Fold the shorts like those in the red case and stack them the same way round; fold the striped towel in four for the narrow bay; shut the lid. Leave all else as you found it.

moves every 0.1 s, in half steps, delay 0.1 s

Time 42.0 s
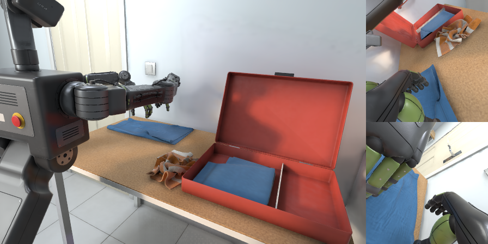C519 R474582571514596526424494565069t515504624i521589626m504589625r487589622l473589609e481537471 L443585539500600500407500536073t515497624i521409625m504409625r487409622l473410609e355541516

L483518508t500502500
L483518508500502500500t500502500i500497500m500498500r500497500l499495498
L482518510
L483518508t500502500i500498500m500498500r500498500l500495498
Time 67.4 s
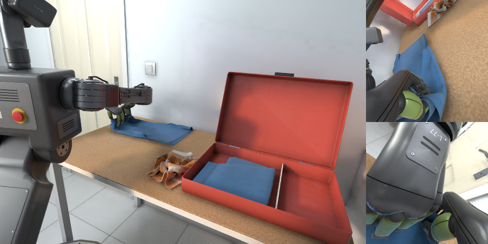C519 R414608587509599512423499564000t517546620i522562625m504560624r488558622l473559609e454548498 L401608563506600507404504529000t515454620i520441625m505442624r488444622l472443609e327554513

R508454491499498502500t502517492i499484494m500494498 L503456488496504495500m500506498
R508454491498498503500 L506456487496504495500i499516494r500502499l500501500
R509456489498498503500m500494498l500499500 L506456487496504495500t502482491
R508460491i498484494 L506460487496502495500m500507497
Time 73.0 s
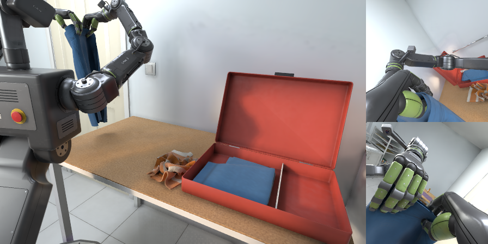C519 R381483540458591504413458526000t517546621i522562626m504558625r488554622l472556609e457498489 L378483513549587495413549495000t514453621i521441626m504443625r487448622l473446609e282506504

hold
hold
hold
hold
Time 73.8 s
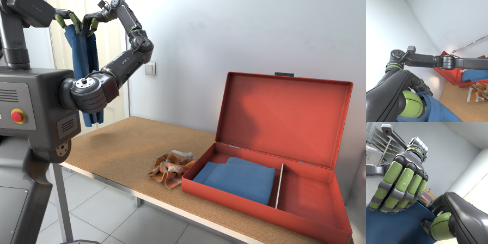C519 R381483540458591504413458526000t517546621i522562626m504558625r488554622l472556609e457498489 L378483513549587495413549495000t514453621i521441626m504443625r487448622l473446609e282506504

hold
hold
hold
hold
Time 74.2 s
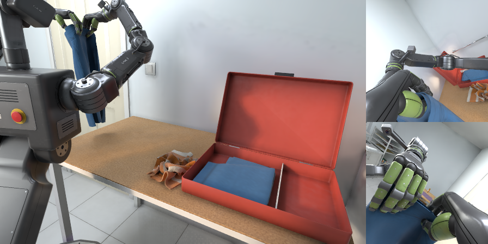C519 R381483540458591504413458526000t517546621i522562626m504558625r488554622l472556609e457498489 L378483513549587495413549495000t514453621i521441626m504443625r487448622l473446609e282506504

hold
hold
hold
hold
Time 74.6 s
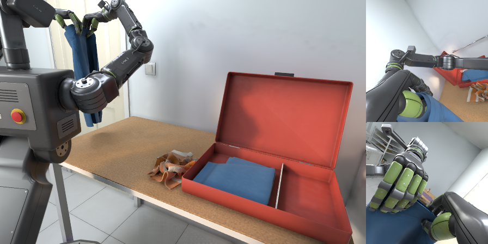C519 R381483540458591504413458526000t517546621i522562626m504558625r488554622l472556609e457498489 L378483513549587495413549495000t514453621i521441626m504443625r487448622l473446609e282506504

hold
hold
hold
hold
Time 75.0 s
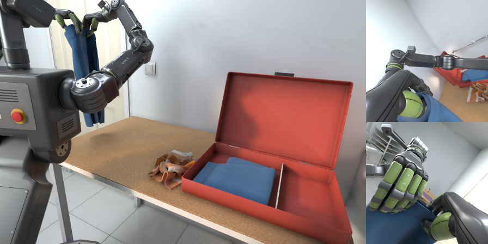C519 R381483540458591504413458526000t517546621i522562626m504558625r488554622l472556609e457498489 L378483513549587495413549495000t514453621i521441626m504443625r487448622l473446609e282506504

hold
hold
hold
hold
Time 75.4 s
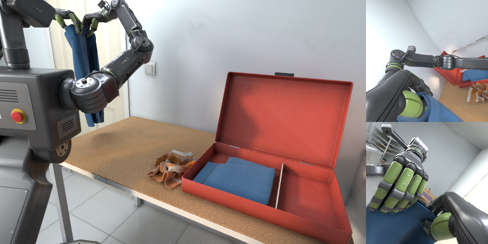C519 R381483540458591504413458526000t517546621i522562626m504558625r488554622l472556609e457498489 L378483513549587495413549495000t514453621i521441626m504443625r487448622l473446609e282506504

hold
hold
hold
hold
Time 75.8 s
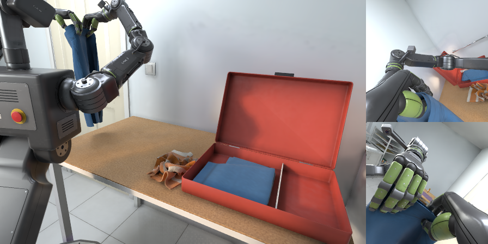C519 R381483540458591504413458526000t517546621i522562626m504558625r488554622l472556609e457498489 L378483513549587495413549495000t514453621i521441626m504443625r487448622l473446609e282506504

hold
hold
hold
hold
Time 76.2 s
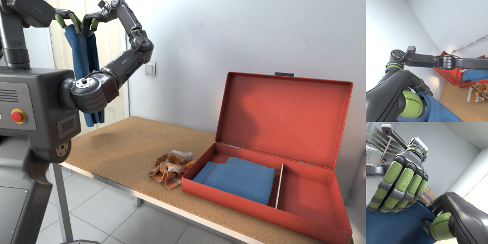C519 R381483540458591504413458526000t517546621i522562626m504558625r488554622l472556609e457498489 L378483513549587495413549495000t514453621i521441626m504443625r487448622l473446609e282506504

hold
hold
hold
hold
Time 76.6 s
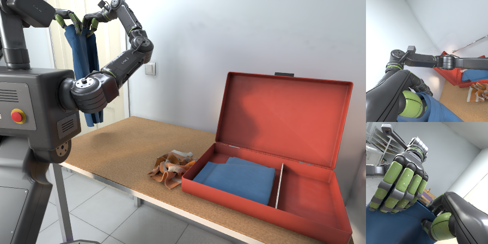C519 R381483540458591504413458526000t517546621i522562626m504558625r488554622l472556609e457498489 L378483513549587495413549495000t514453621i521441626m504443625r487448622l473446609e282506504

hold
hold
hold
hold
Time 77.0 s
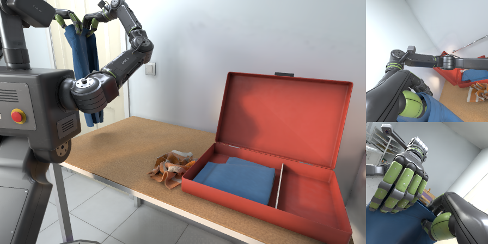C519 R381483540458591504413458526000t517546621i522562626m504558625r488554622l472556609e457498489 L378483513549587495413549495000t514453621i521441626m504443625r487448622l473446609e282506504

hold
hold
hold
hold
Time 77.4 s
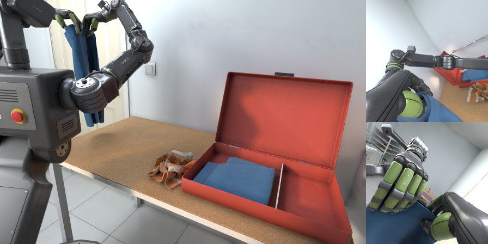C519 R381483540458591504413458526000t517546621i522562626m504558625r488554622l472556609e457498489 L378483513549587495413549495000t514453621i521441626m504443625r487448622l473446609e282506504

hold
B499498499
B497491495
B494482490
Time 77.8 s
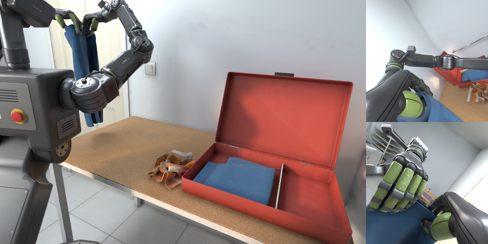C519 R382483540458591504413459527000t517546621i522562626m504558625r488554622l472556609e457498489 L378483513550587495413549495000t514453621i521441626m504443625r487448622l473446609e282506504

B490474485
B487466480
L508496491 B484458476
B481451473
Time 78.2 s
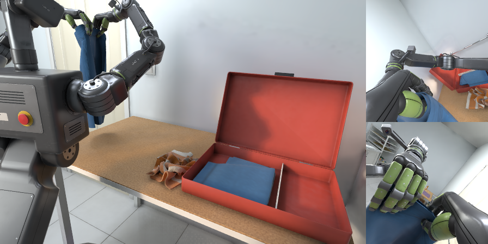C519 R400483533458591506414459531000t517546621i522562626m504558625r488554622l472556609e470498480 L395483506549587492413549500000t514453621i521441626m504443625r487448622l473446609e296506502

B479446470
B477443467
B476439464
B475437464
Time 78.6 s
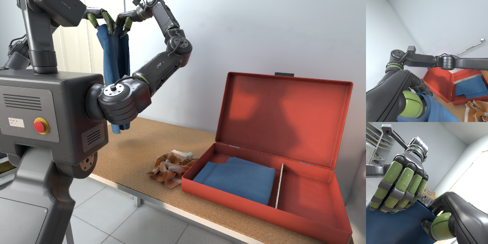C519 R433483518459591510418459539000t517546621i522562626m504558625r488554622l472556609e497498459 L425483491548587488413549508000t514453621i521441626m504443625r487448622l473446609e325506497

B475436464
B475437464
B476439464
B477441466
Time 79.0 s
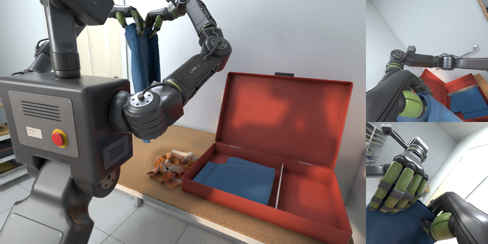C519 R469483495460591515423458548000t517546621i522562626m504558625r488554622l472556609e526497431 L459483470546587483415549517000t514453621i521441626m504443625r487448622l473446609e359506487

B478445468
B480451472
B483457475
B487464479
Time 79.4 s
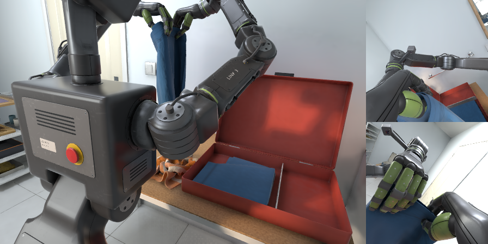C519 R498483474462590519427458554000t517546621i522562626m504558625r488554622l472556609e548498403 L486483449544587478416549525000t514453621i521441626m504443625r487448622l473446609e389506475

B490471484
B492480489
B495488493
hold
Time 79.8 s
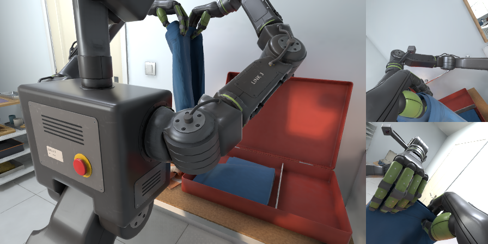C519 R511483463463591520430458558000t517546621i522562626m504558625r488554622l472556609e559497388 L497483439543587476418549529000t514453621i521441626m504443625r487448622l473446609e404507468

hold
hold
hold
hold
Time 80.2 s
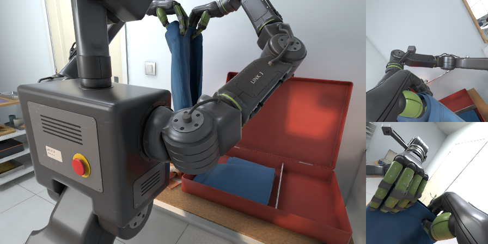C519 R510483463463591520430459558000t517546621i522562626m504558625r488554622l473556609e560498386 L496483439544587476418549529000t514453621i521441626m504443625r487448622l473446609e405506467

hold
hold
hold
hold
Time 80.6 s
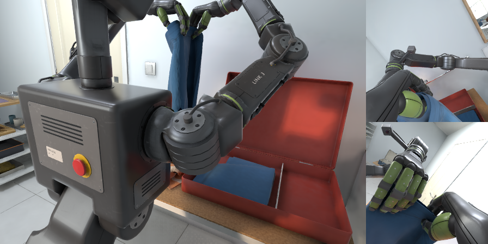C519 R511483462463591520430458558000t517546621i522562626m504558625r488554622l473556609e561498386 L497483438544587476418549529000t514453621i521441626m504443625r487448622l473446609e405506467

hold
hold
hold
hold
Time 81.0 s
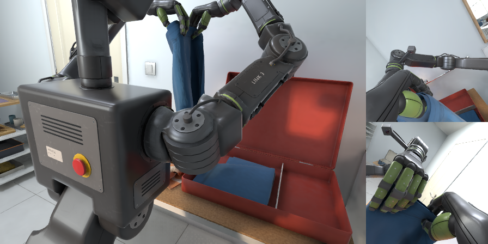C519 R511483463463591520430458558000t517546621i522562626m504558625r488554622l473556609e561498386 L497483439544587476418549529000t514453621i521441626m504443625r487448622l473446609e405506467

hold
hold
hold
hold
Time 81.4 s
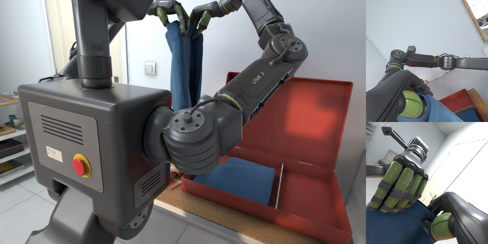C519 R511483463463591520430458558000t517546621i522562626m504558625r488554622l473556609e561498386 L497483439544587476418549529000t514453621i521441626m504443625r487448622l473446609e405506467

hold
hold
hold
hold
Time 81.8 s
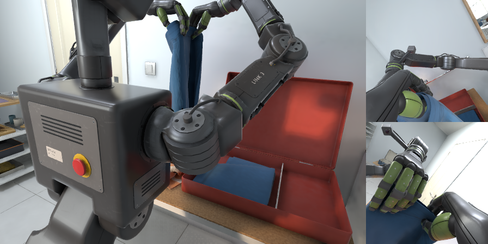C519 R511483463463591520430458558000t517546621i522562626m504558625r488554622l473556609e561498386 L497483439544587476418549529000t514453621i521441626m504443625r487448622l473446609e405506467

hold
hold
hold
hold
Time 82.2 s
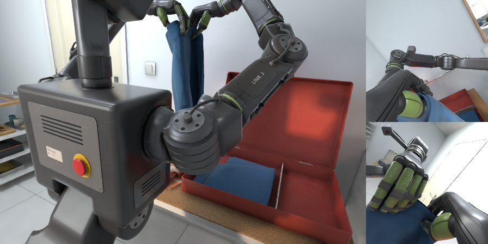C519 R511483463463591520430458558000t517546621i522562626m504558625r488554622l473556609e561498386 L497483439544587476418549529000t514453621i521441626m504443625r487448622l473446609e405506467

hold
hold
hold
hold
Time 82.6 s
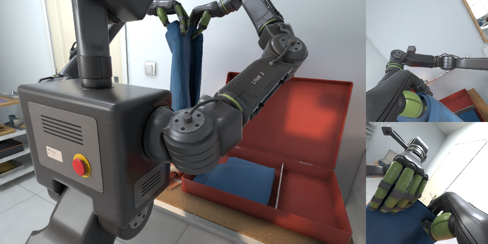C519 R511483463463591520430458558000t517546621i522562626m504558625r488554622l473556609e561498386 L497483439544587476418549529000t514453621i521441626m504443625r487448622l473446609e405506467

hold
hold
hold
hold
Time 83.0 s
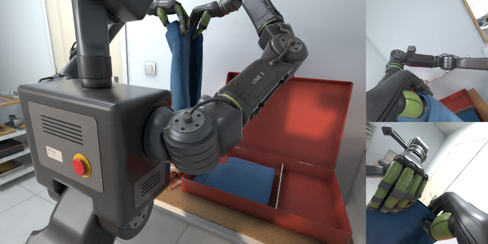C519 R511483463463591520430458558000t517546621i522562626m504558625r488554622l472556609e561498386 L497483439544587476418549529000t514453621i521441626m504443625r487448622l473446609e405506467

hold
hold
hold
hold
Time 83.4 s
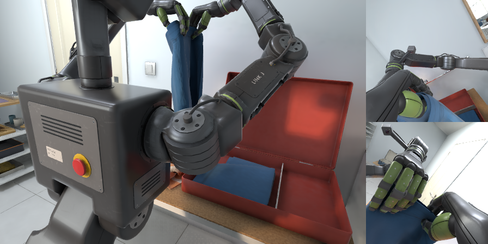C519 R511483463463591520430458558000t517546621i522562626m504558625r488554622l472556609e561498386 L497483439544587476418549529000t514453621i521441626m504443625r487448622l473446609e405506467

hold
hold
hold
hold
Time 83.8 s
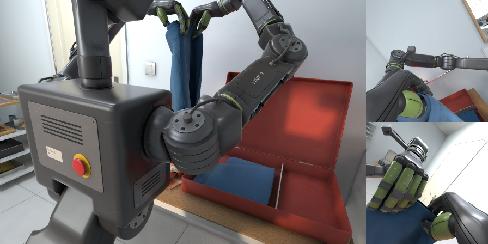C519 R511483463463591520430458558000t517546621i522562626m504558625r488554622l473556609e561498386 L497483439544587476418549529000t514453621i521441626m504443625r487448622l473446609e405506467

hold
hold
hold
hold
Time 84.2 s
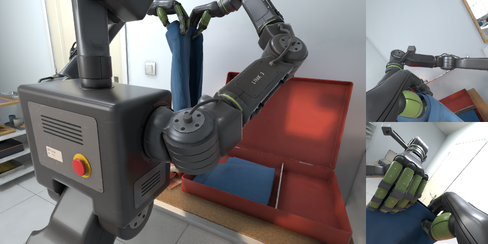C519 R511483463463591520430458558000t517546621i522562626m504558625r488554622l473556609e561498386 L497483439544587476418549529000t514453621i521441626m504443625r487448622l473446609e405506467

hold
hold
hold
hold
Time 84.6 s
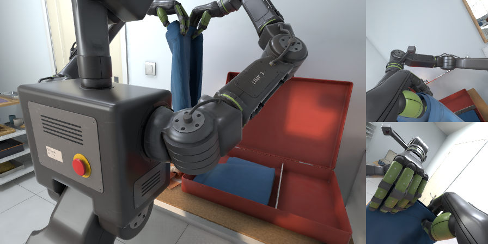C519 R511483463463591520430458558000t517546621i522562626m504558625r488554622l473556609e561498386 L497483439544587476418549529000t514453621i521441626m504443625r487448622l473446609e405506467

hold
hold
hold
hold
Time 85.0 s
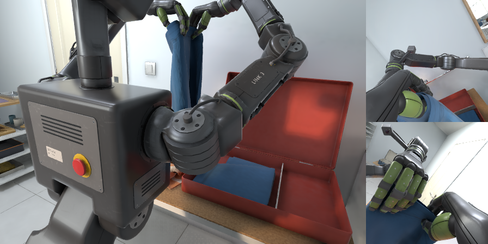C519 R511483463463591520430458558000t517546621i522562626m504558625r488554622l473556609e561498386 L497483439544587476418549529000t514453621i521441626m504443625r487448622l473446609e405506467

hold
hold
hold
hold
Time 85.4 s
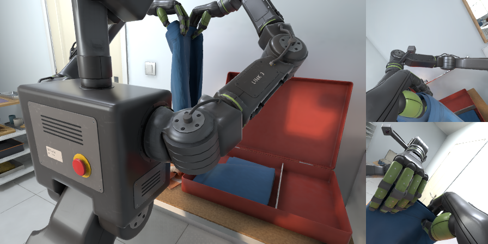C519 R511483463463591520430458558000t517546621i522562626m504558625r488554622l472556609e561498386 L497483439544587476418549529000t514453621i521441626m504443625r487448622l473446609e405506467

hold
hold
hold
hold
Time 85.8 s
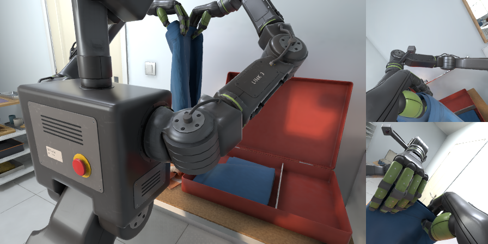C519 R511483463463591520430458558000t517546621i522562626m504558625r488554622l472556609e561498386 L497483439544587476418549529000t514453621i521441626m504443625r487448622l473446609e405506467

hold
hold
hold
hold
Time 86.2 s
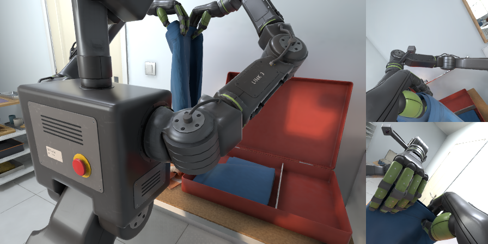C519 R511483463463591520430458558000t517546621i522562626m504558625r488554622l473556609e561498386 L497483439544587476418549529000t514453621i521441626m504443625r487448622l473446609e405506467

hold
hold
hold
hold
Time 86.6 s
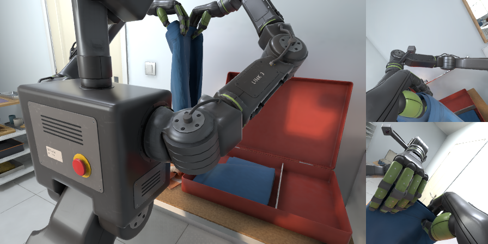C519 R511483463463591520430458558000t517546621i522562626m504558625r488554622l473556609e561498386 L497483439544587476418549529000t514453621i521441626m504443625r487448622l473446609e405506467

hold
hold
hold
hold
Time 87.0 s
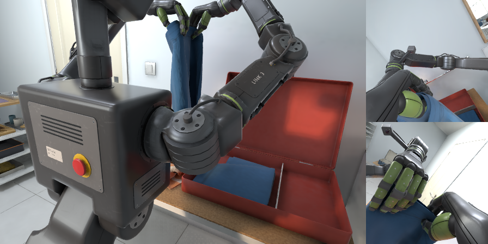C519 R511483463463591520430458558000t517546621i522562626m504558625r488554622l473556609e561498386 L497483439544587476418549529000t514453621i521441626m504443625r487448622l473446609e405506467

hold
hold
hold
hold
hold
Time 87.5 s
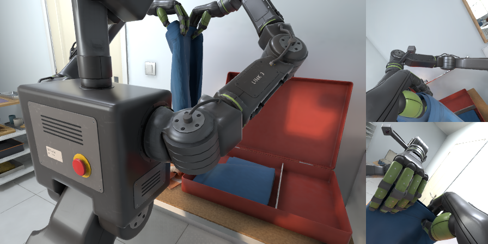C519 R511483463463591520430458558000t517546621i522562626m504558625r488554622l473556609e561498386 L497483439544587476418549529000t514453621i521441626m504443625r487448622l473446609e405506467

hold
hold
hold
hold
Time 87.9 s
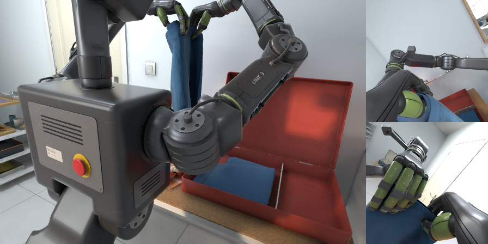C519 R511483463463591520430458558000t517546621i522562626m504558625r488554622l473556609e561498386 L497483439544587476418549529000t514453621i521441626m504443625r487448622l473446609e405506467

hold
hold
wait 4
R499498497
Re506498499 Le498498503
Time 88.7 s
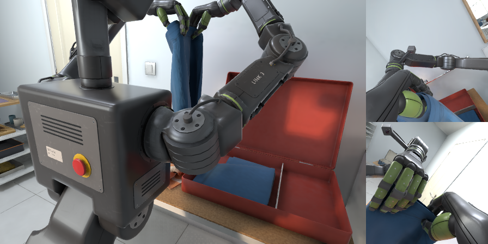C519 R511483463463591520430458558000t517546621i522562626m504558625r488554622l472556609e561498386 L497483439544587476418549529000t514453621i521441626m504443625r487448622l473446609e405506467

Re511494498 L499500497e494494506
R499498497e515490495 Le490490505
R499500497e518490495 Le488490507
Re518488495 Le488488507
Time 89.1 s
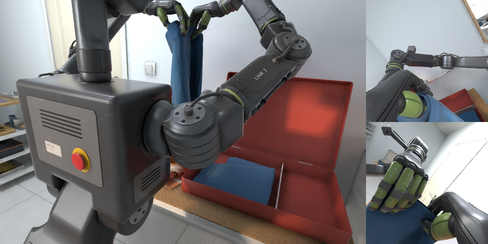C519 R511483463463591520430458558000t517546621i522562626m504558625r488554622l472556609e563496386 L497483439544587476418549529000t514453621i521441626m504443625r487448622l473446609e404505468

Re519486493 Le487486506
Re516486494 Le487486506
Re516484494 Le488484504
Re515486495 Le490486505
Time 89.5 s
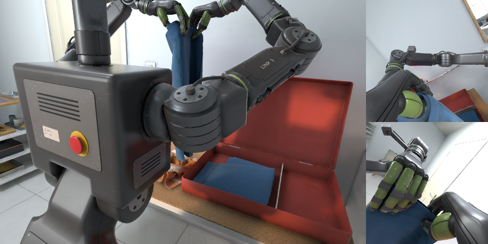C519 R511483463463591520430458558000t517546621i522562626m504558625r488554622l472556609e567493384 L497483439544587476418549529000t514453621i521441626m504443625r487448622l473446609e401502469

R501496496e512488496 Le491486503
Re508490498 L499496497e493488503
Le496494502
R498496496
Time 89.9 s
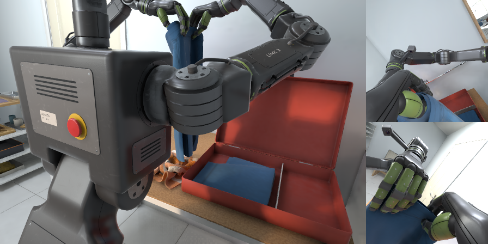C519 R511483463463591520430459558000t517546621i522562626m504558625r488554622l472556609e570490383 L497483439544587476418549529000t514453621i521441626m504443625r487448622l473446609e398499470

hold
hold
hold
hold
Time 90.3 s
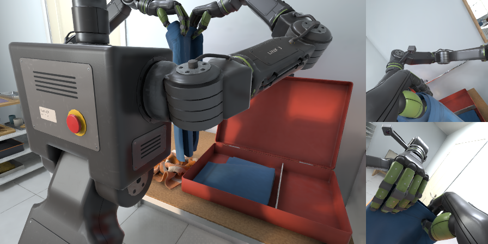C519 R511483462463591520430459558000t517546621i522562626m504558625r488554622l473556609e570490382 L497483439544587476418549529000t514453621i521441626m504443625r487448622l473446609e398498470

hold
hold
R508496498498500499500 L507494497501500503500
R517496499496500499500 L518492498499500504500
R529498500492502497500 L532492499500500507500
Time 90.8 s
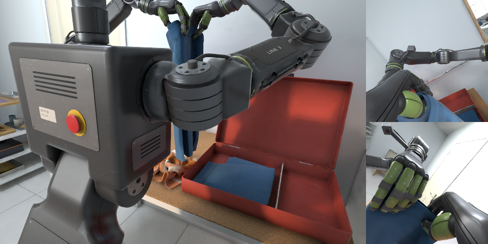C519 R512483463464591519430460558000t517546621i522562626m504558625r488554622l473556609e570489383 L498482439542587476417548529000t514453621i521441626m504443625r487448622l473446609e399498470

R539498502491504496500 L539490502499500509500
R541498503491504496500e494484501 L544488502498500511500
R541498503491502496500e491484506 L544488502500500512500
R539496502489502495500 L542488501500500512500
